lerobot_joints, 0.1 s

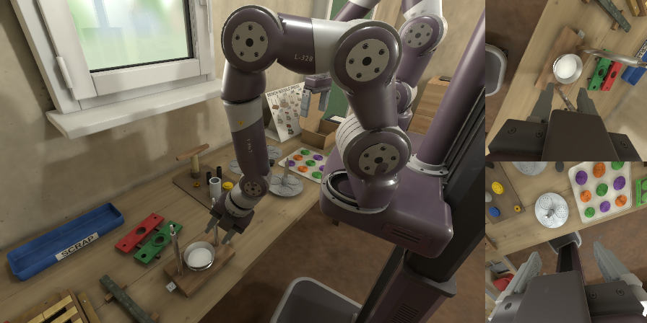R joints 7 -6 15 134 1 38 10, 293 -216 355, 0 1 -100, -32 -95 -1, 94. L joints 24 21 50 119 -4 -36 83, 340 303 155, 41 14 -90, 88 20 44, 43. Torso joints 819. Base. Camera 41 639 666, 46 -71 -53, -83 -56 1
{"right_j1.pos": 7.4, "right_j2.pos": -6.3, "right_j3.pos": 15.0, "right_j4.pos": 133.6, "right_j5.pos": 0.9, "right_j6.pos": 37.8, "right_j7.pos": 10.2, "right_grip.pos": 100, "left_j1.pos": 23.9, "left_j2.pos": 21.1, "left_j3.pos": 50.2, "left_j4.pos": 119.0, "left_j5.pos": -3.8, "left_j6.pos": -36.3, "left_j7.pos": 83.1, "left_grip.pos": 45, "t1.pos": 819.1, "forward.pos": 0.0, "left.pos": 0.0, "turn_left.pos": 0.0}

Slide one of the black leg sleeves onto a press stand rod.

{"right_j1.pos": 17.5, "right_j2.pos": -3.9, "right_j3.pos": 18.8, "right_j4.pos": 135.0, "right_j5.pos": 0.1, "right_j6.pos": 30.3, "right_j7.pos": 11.4, "right_grip.pos": 100, "left_j1.pos": 23.6, "left_j2.pos": 10.2, "left_j3.pos": 45.1, "left_j4.pos": 127.5, "left_j5.pos": -4.0, "left_j6.pos": -30.2, "left_j7.pos": 76.2, "left_grip.pos": 45, "t1.pos": 819.1, "forward.pos": 0.1, "left.pos": 0.1, "turn_left.pos": 0.0}
